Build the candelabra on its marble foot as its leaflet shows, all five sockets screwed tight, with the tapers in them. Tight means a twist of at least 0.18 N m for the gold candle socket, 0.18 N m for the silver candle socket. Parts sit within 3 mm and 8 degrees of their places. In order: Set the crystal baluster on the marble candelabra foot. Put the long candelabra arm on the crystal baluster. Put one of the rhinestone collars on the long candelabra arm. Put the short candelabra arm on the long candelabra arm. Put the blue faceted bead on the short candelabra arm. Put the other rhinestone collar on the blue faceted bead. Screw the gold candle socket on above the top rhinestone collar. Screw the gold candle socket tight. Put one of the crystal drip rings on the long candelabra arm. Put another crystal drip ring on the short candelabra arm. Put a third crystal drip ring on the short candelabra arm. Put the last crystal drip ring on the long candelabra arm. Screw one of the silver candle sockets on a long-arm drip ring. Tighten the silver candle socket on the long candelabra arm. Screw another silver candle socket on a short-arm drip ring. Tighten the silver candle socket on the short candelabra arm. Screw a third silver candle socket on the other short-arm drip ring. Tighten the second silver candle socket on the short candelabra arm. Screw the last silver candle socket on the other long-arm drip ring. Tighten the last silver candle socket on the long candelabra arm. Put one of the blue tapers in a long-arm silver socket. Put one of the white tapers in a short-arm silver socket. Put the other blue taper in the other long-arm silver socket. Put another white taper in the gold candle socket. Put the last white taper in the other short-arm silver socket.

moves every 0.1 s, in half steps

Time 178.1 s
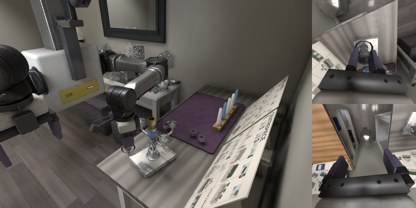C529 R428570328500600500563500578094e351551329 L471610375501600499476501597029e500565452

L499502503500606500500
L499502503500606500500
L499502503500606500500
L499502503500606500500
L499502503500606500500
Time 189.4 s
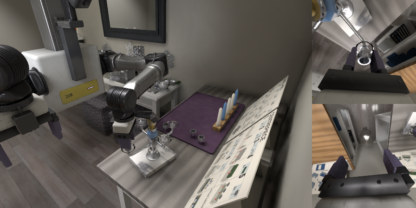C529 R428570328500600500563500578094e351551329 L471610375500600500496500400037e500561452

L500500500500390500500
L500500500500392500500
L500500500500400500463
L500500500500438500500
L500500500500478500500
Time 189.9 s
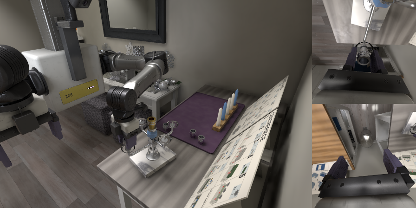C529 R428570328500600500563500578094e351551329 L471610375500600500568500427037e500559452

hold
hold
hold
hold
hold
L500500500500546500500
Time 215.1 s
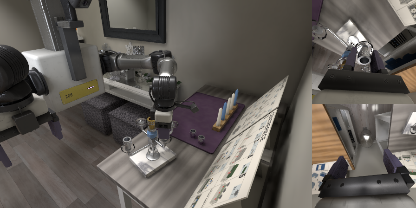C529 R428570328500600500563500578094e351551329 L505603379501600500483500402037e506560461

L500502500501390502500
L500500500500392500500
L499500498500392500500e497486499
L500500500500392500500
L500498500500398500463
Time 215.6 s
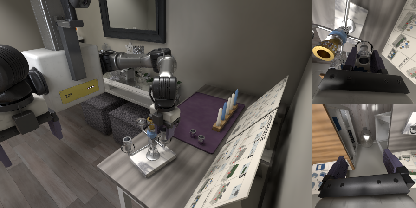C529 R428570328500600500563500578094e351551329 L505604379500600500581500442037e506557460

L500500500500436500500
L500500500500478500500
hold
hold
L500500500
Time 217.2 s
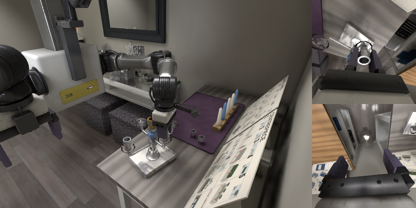C529 R428570328500600500563500578094e351551329 L505604378500600500448500415029e506560460

L500500500500610500500
L501500502500608500500
L501500502500608500500
L501500502500610500500
L501500502500610500500
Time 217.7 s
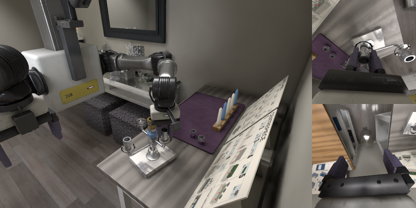C529 R428570328500600500563500578094e351551329 L505604378500600500400500501029e506561460

L501500502500610500500
L501500502500610500500
L501500502500608500500
L501500502500608500500
L501500502500610500500
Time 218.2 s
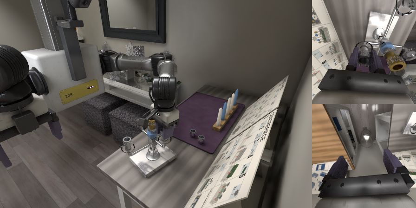C529 R428570328500600500563500578094e351551329 L505604378500600500450500586029e506563460

L501500502500610500500
L501500502500608500500
L500500500500608500500
L500500500500610500500
L500500500500610500500
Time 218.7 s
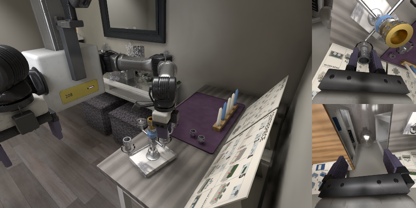C529 R428570328500600500563500578094e351551329 L505604379500600500539500592029e507564460

L500500500500610500500
L500500500500610500500
L500500500500608500500
L500500500500602500510
L500500500500564500508
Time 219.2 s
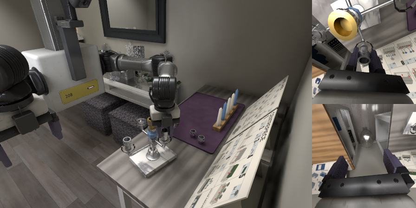C529 R428570328500600500563500578094e351551329 L505604379500600500600500509029e507564460

L500500500500522500500
hold
hold
hold
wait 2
L500500500500454500500
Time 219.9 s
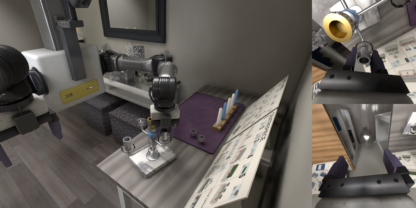C529 R428570328500600500563500578094e351551329 L505604379500600500600500505037e507564460

L500500500500408500500
L500500500500392500500
L500500500500392500500
L500500500500392500500e499494498
L500500500500392500500
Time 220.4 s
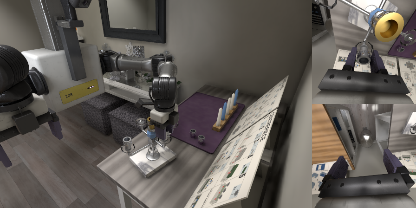C529 R428570328500600500563500578094e351551329 L505604379500600500562500579037e507564460

L500500500500392500500
L500500500500392500500
L500500500498392501500
L500500500498390501500
L501500502500390500500
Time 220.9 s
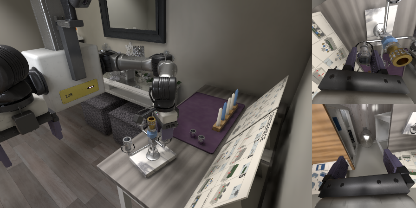C529 R428570328500600500563500578094e351551329 L505604379500600500455500589037e507563460

L500500500500392500500
L500500500500392500500e499488503
L500500500500392500500
L500498500500392500500
L500498500500392500500
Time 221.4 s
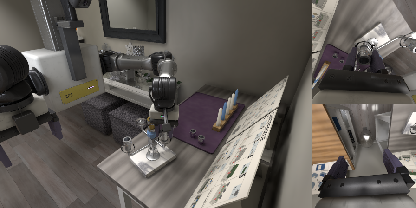C529 R428570328500600500563500578094e351551329 L505604379500600500400500508037e506561460

L500500500500392500500
L500500500500392500500
L500500500500392500500
L500500500500392500500
L500500500500390500500
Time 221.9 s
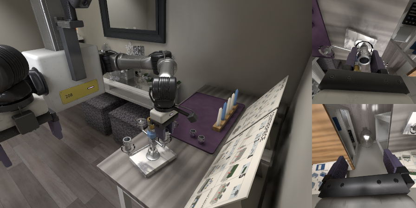C529 R428570328500600500563500578094e351551329 L505604379500600500442500419037e506560460

L500500500500390500500
L500500500500392500500
L500500500500392500500
L500500500500392500500
L500500500500392500500
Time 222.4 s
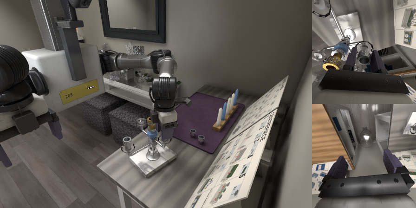C529 R428570328500600500563500578094e351551329 L505604379500600500530500405037e506559460

L500500500500392500500
L500500500500398500463
L500500500500438500500
L500500500500478500500
hold
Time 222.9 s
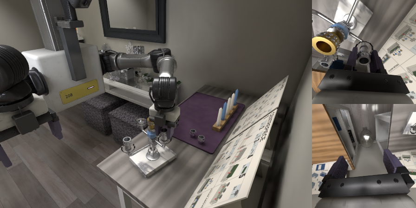C529 R428570328500600500563500578094e351551329 L505604379500600500589500455034e506557460

hold
hold
hold
hold
L500500500500546500500
L500500500500592500500
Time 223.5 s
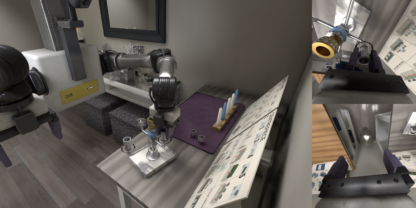C529 R428570328500600500563500578094e351551329 L505604379500600500582500443029e506558460

L500500500500608500500
L500500500500608500500
L500500500500608500500
L500500500500608500500
L498500501500608500500
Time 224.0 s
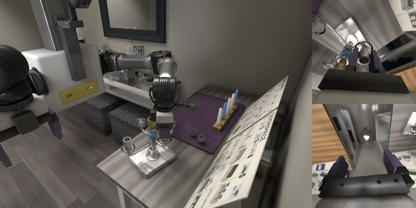C529 R428570328500600500563500578094e351551329 L505604378500600500484500401029e506560460

L498500501500610500500
L498500501500610500500
L498500501500608500500
L501500502500608500500
L501500502500610500500
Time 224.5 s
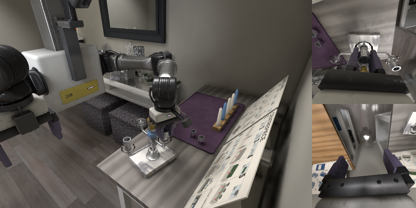C529 R428570328500600500563500578094e351551329 L505604378500600500407500463029e506561460

L501500502500608500500
L501500502500608500500
L501500502500610500500
L501500502500608500500
L501500502500608500500
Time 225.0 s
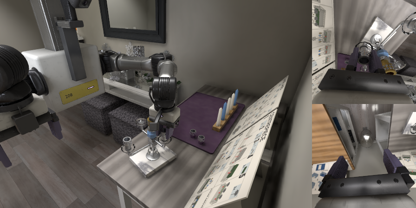C529 R428570328500600500563500578094e351551329 L505604378500600500420500560029e506563460

L501500502500608500500
L501500502500608500500
L501500502500608500500
L501500502500610500500
L503500501500610500500
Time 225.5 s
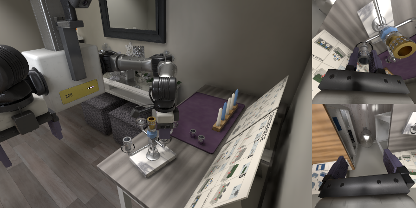C529 R428570328500600500563500578094e351551329 L505604379500600500511500599029e507564460

L503500501500608500500
L502500499500608500500
L502500499500608500500
L502500499500608500500
L500500500500608500500
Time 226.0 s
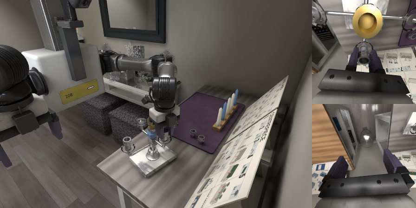C529 R428570328500600500563500578094e351551329 L505604379500600500590500543029e506564460

L500500500500602500510
L500500500500564500508
L500500500500522500500
hold
hold
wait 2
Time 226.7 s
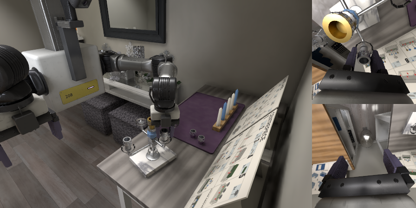C529 R428570328500600500563500578094e351551329 L505604379500600500600500505037e507565460

hold
L500500500500454500500
L500500500500410500500e500494500
L500500500500394500500
L500500500500392500500
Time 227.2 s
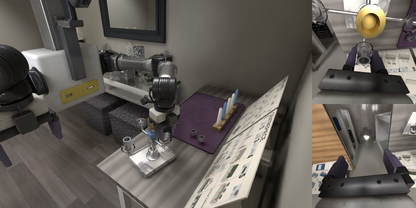C529 R428570328500600500563500578094e351551329 L505604379500600500583500556037e507564460

L500500500500390500500
L500500500500390500500
L502500499500392500500
L500500500500392500500
L500500500500392500500
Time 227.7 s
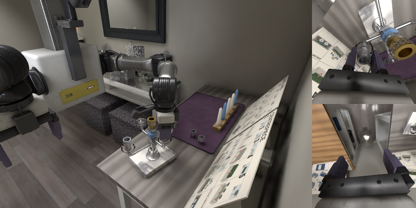C529 R428570328500600500563500578094e351551329 L505604379500600500495500600037e506564460

L500500500500392500500
L500500500500390500500
L500498500500390500500
L500498500500392500500e499488504
L500500500500392500500
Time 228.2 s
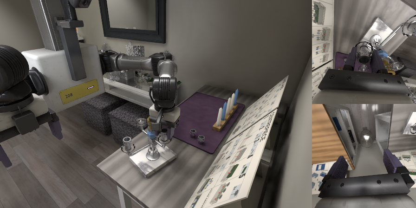C529 R428570328500600500563500578094e351551329 L505604379500600500412500547037e506562460

L500500500500392500500
L500500500500392500500
L500500500500392500500
L500500500500392500500
L500500500500392500500
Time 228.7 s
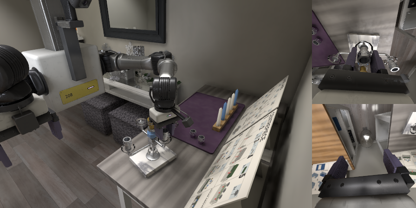C529 R428570328500600500563500578094e351551329 L505604379500600500420500440037e506561460

L500500500500392500500
L500500500500392500500
L500500500500390500500
L500500500500390500500
L500500500500392500500
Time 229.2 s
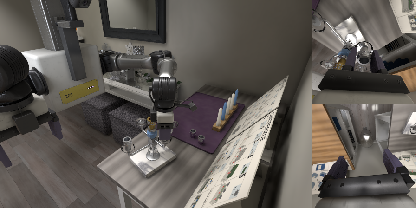C529 R428570328500600500563500578094e351551329 L505604379500600500510500401037e506560461

L500500500500392500500
L500500500500392500500
L500500500501392502500
L500500500501398502463
L500500500500436500500
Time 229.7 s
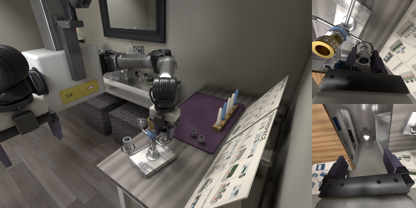C529 R428570328500600500563500578094e351551329 L505604379500600500587500452037e506558460

hold
hold
hold
hold
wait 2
L500500500500544500500
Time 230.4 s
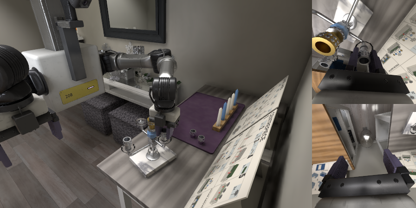C529 R428570328500600500563500578094e351551329 L505604379500600500589500454029e506558460

L500500500500586500500
L500500500500602500500
L500500500500602500500
L500500500500602500500
L500500500500604500500
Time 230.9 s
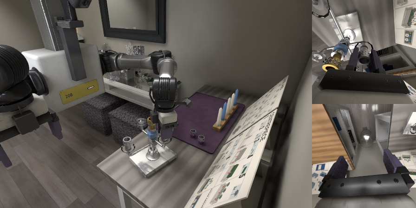C529 R428570328500600500563500578094e351551329 L505604378500600500520500402029e506560460

L500500500500604500500
L500500500500602500500
L500500500500604500500
L500500500500604500500
L500500500500602500500
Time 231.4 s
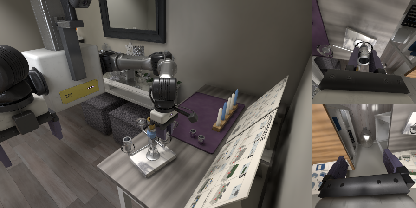C529 R428570328500600500563500578094e351551329 L505604378500600500429500429029e506561460

L501500502500602500500
L501500502500604500500
L500500500500604500500
L500500500500604500500
L500500500500604500500
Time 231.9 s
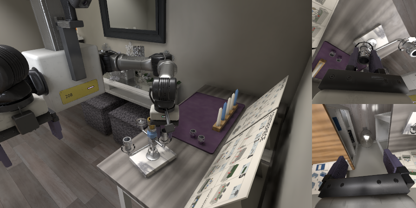C529 R428570328500600500563500578094e351551329 L505604378500600500402500519029e506563460

L501500502500602500500
L501500502500602500500
L501500502500604500500
L500500500500604500500
L500500500500602500500
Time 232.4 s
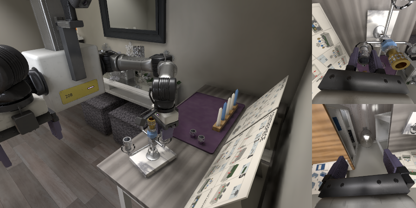C529 R428570328500600500563500578094e351551329 L505604378500600500461500592029e506564460

L500500500500602500500
L500500500500604500500
L500500500500600500500
L500500500500584500500
L500500500500564500500
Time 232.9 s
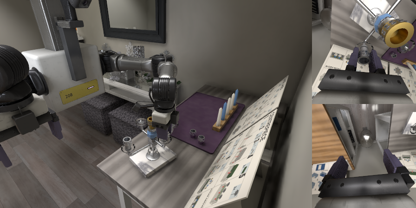C529 R428570328500600500563500578094e351551329 L505604379500600500549500587029e507564460

L500500500500544500500
L500500500500528500500
L500500500500514500500
hold
hold
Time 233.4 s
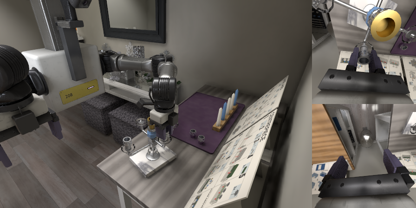C529 R428570328500600500563500578094e351551329 L505604379500600500568500574028e507564460

L500500500500528500500
L500500500500550500500
L500500500500538500500
hold
hold
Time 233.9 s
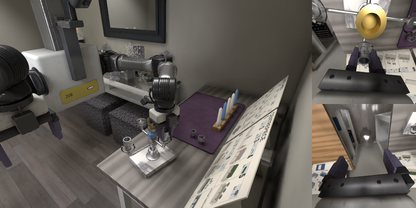C529 R428570328500600500563500578094e351551329 L505604378500600500583500556029e507565460

L500500500500502500513
hold
hold
hold
hold
hold
